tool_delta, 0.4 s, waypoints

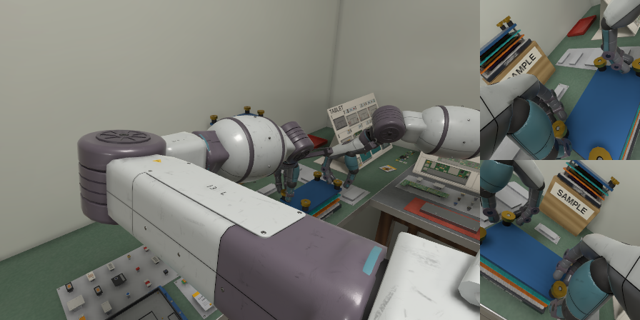R 324 502 851, 2 100 0, -69 1 72, 35, tips 20 30 153, 34 86 154, 9 85 154. L 136 506 794, 2 100 0, 14 -1 -99, 34, tips 22 -31 153, 34 -84 154, 8 -85 154. Base. Camera 1466, -1 44 90, 100 3 0

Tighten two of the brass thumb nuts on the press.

R499501499499501430499t501501500i500501500m500499500 L499499500501498435501t500501500i500500500m500499500 B500500500
